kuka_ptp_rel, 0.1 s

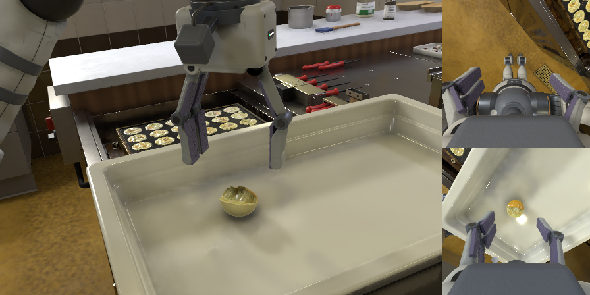R joints 167 16 -109 78 40 -98 -106, 144 -584 206, 0 0 -100, 0 -100 0, 80. L joints 170 4 93 67 -37 -114 77, 281 -12 293, 0 0 -100, 0 -100 0, 120. Torso joints 369. Camera -220 -730 394, 83 37 -43, 37 -92 -7

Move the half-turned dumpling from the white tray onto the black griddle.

R: PTP_REL {A1 -2.76, A2 0.24, A3 -0.54, A4 2.26, A5 2.54, A6 0.49, A7 -1.81}
